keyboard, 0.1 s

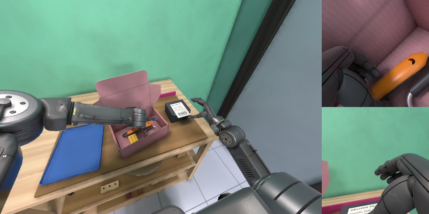R 152 371 401, -78 38 50, 24 -55 80, 81, tips 13 -8 104, 18 86 105, 3 87 105, -10 87 102, -24 86 87. L -124 488 374, 0 100 0, 47 0 -88, 41, tips 13 -12 105, 18 -66 106, 3 -67 105, -11 -66 102, -23 -67 92. Base. Camera 525, 0 67 74, 100 0 0

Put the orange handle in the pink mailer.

R> a10 r3 w10 k3 q3 l1 x20 thumb 0 3 0 index 0 -3 0 middle 0 -3 0 ring 0 -3 0 little 0 -1 1 L> a2 r12 s3 x1
